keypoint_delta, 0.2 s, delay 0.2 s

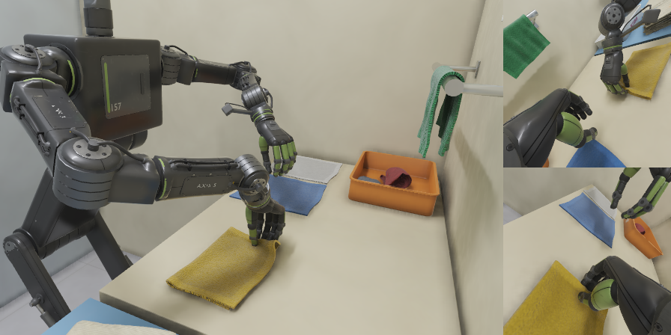R 39 455 761, -1 100 -3, 44 4 89, 10, tips 15 33 125, 21 60 126, 4 57 126, -13 57 122, -28 57 110. L 77 339 926, 10 98 -15, -51 18 84, 24, tips 15 -27 125, 21 -67 125, 4 -66 126, -12 -67 122, -28 -69 109. Base. Camera 1293, 2 34 94, 100 -5 0

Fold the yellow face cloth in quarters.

R496504494508500515499498497t500502499i500491500m500491500r500491500l500492499 L500500500498501504503499496t500501500i500500500m500500500l500500500 B500500500
